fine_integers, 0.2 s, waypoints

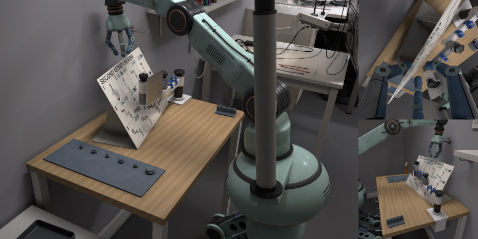R 582 -116 1082, -13 -3 -99, -97 -21 14, 34, tips 0 -25 147, 22 13 146, -21 12 146. Base. Camera -214 1012 1529, 37 -79 -48, -89 -45 5
58162,-11577,108188,23601,-19027,-1295,3413,0,-2533,14659,2183,1263,14624,-2144,1215,14636,0,0,0

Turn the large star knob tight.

58322,-11313,107565,23596,-19057,-1411,3455,0,-2524,14606,2210,1287,14635,-2148,1217,14626,-7,18,1
